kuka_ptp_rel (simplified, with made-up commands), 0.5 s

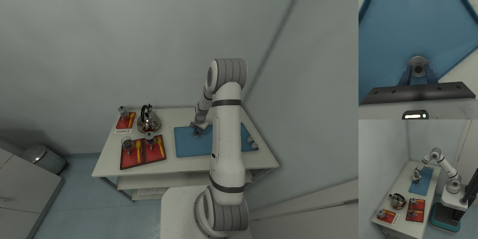R joints 3 38 114 0 28 -142, 541 -22 868, 0 0 -100, 65 76 0, 34. Torso joints 539. Base. Camera 4 145 1571, 69 -4 -72, -6 -100 0

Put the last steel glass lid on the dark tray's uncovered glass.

PTP_REL {A1 0.00, A2 0.11, A3 -0.08, A4 0.00, A5 0.03, A6 0.01}
GRIP(11.1)
